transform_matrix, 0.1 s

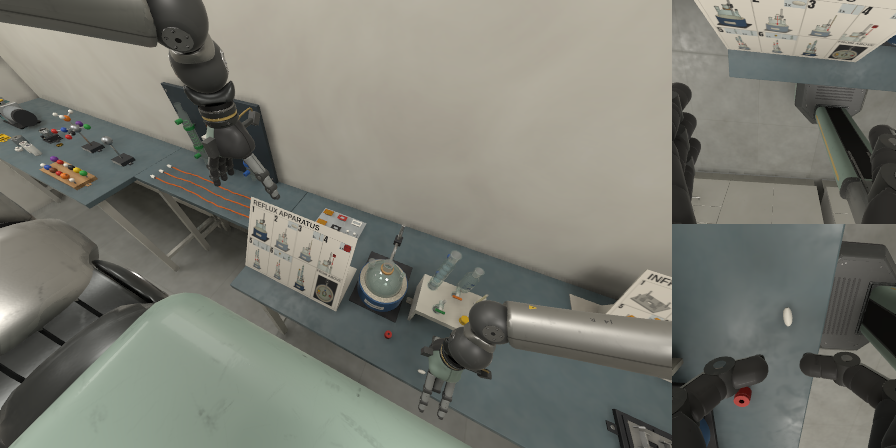R 323 -166 90, -1 0 -100, -99 -15 1, 21, tips 0 -20 129, 23 102 129, 0 18 130, -23 102 129. L 398 393 488, 0 0 -100, 0 -100 0, 126, tips 0 76 145, 23 -74 147, 0 -74 147, -23 -74 147. Base. Camera 124 34 828, 57 28 -77, 43 -90 0
right matrix: 0.146 -0.989 -0.010 0.323 -0.989 -0.146 0.002 -0.166 -0.003 0.010 -1.000 0.090; gripper: 0.021; thumb: 0.000 -0.020 0.129; index: 0.023 0.102 0.129; middle: 0.000 0.018 0.130; ring: -0.023 0.102 0.129
left matrix: 1.000 0.000 -0.003 0.398 0.000 -1.000 -0.002 0.393 -0.003 0.002 -1.000 0.488; gripper: 0.126; thumb: 0.000 0.076 0.145; index: 0.023 -0.074 0.147; middle: 0.000 -0.074 0.147; ring: -0.023 -0.074 0.147
base: 0.000 0.000 0.000

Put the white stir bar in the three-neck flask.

right matrix: 0.151 -0.989 -0.007 0.318 -0.989 -0.151 0.004 -0.171 -0.005 0.006 -1.000 0.070; index: 0.023 0.103 0.130; middle: 0.000 0.019 0.131; ring: -0.023 0.103 0.130
left matrix: 1.000 0.000 -0.003 0.399 0.000 -1.000 -0.002 0.393 -0.003 0.002 -1.000 0.489
